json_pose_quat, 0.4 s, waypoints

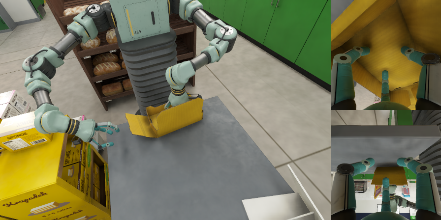R 523 -298 51, 1 69 -72, -86 37 35, 58, tips 0 -37 147, 32 18 147, -32 19 146. L 490 36 17, -1 0 -100, 100 6 -1, 77, tips 0 45 147, 40 -25 147, -40 -25 146. Base. Camera 1012 -132 640, -67 13 -73, 29 95 -10
{"right": {"position": [0.523, -0.298, 0.051], "rotation": [0.189, -0.461, 0.805, 0.323], "gripper": 0.058, "thumb": [0.000, -0.037, 0.147], "index": [0.032, 0.018, 0.147], "middle": [-0.032, 0.019, 0.146]}, "left": {"position": [0.490, 0.036, 0.017], "rotation": [0.004, -0.687, -0.727, 0.002], "gripper": 0.077, "thumb": [0.000, 0.045, 0.147], "index": [0.040, -0.025, 0.147], "middle": [-0.040, -0.025, 0.146]}, "base": [0.000, 0.000, 0.000]}

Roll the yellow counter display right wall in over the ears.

{"right": {"middle": [-0.032, 0.019, 0.147]}, "left": {"position": [0.522, 0.037, 0.010], "rotation": [0.002, -0.710, -0.704, 0.000], "gripper": 0.076, "thumb": [0.000, 0.047, 0.147], "index": [0.040, -0.020, 0.147], "middle": [-0.041, -0.019, 0.146]}, "base": [0.000, 0.000, -0.001]}
